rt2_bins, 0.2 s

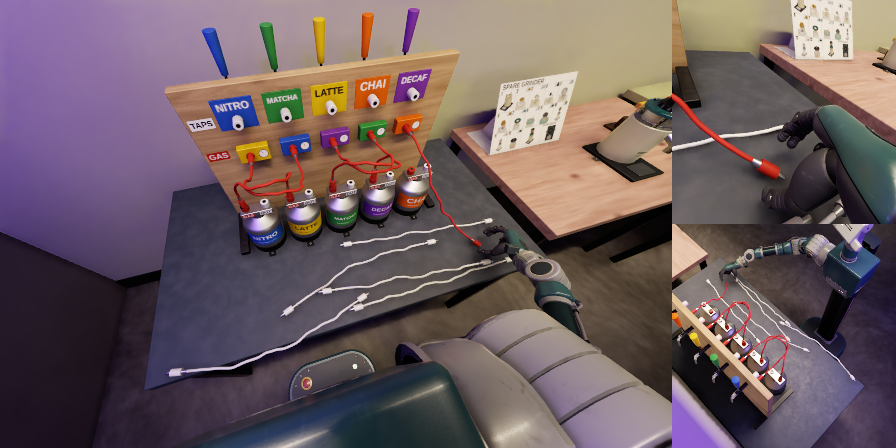R 338 -618 48, 50 16 -85, 65 -72 25, 56, tips 15 11 124, 24 82 125, 6 82 125, -10 40 66, -21 39 59. Base. Head -16 56. Camera 118 -26 719, 54 -15 -83, -28 -96 0

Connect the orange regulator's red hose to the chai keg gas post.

0 128 128 128 128 128 128 106 128 128 128 128 128 128 128 128 128 128 128 128 128 128 128 128 128 128 128 128
